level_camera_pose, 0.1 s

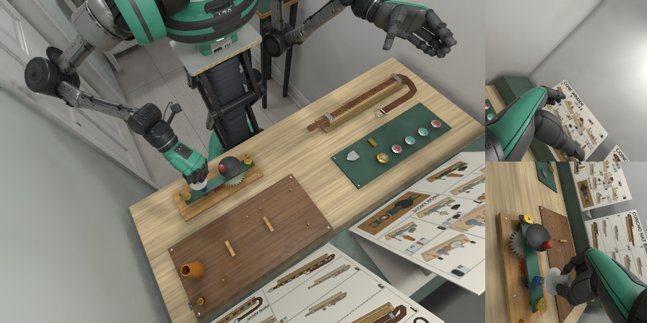R -198 631 238, -13 93 -34, 94 1 -33, 7, tips 18 31 124, 20 60 125, 7 45 62, -10 43 56, -22 42 51. L 334 379 429, -10 5 -99, -99 2 10, 96, tips 15 12 123, 21 -106 124, 4 -106 125, -13 -107 122, -28 -104 102. Base. Camera 770, -9 91 41, 100 9 0
R451658310487593466594501467007t500500500i500500500m500500500r500500500l500500500 L584595357490505401401502510096t500500500i500500500m500500500r500500500l500500500 B500500500

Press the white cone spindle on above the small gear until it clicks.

R451658310487593465594501467000t503524491i500475489l501499501 L583595357
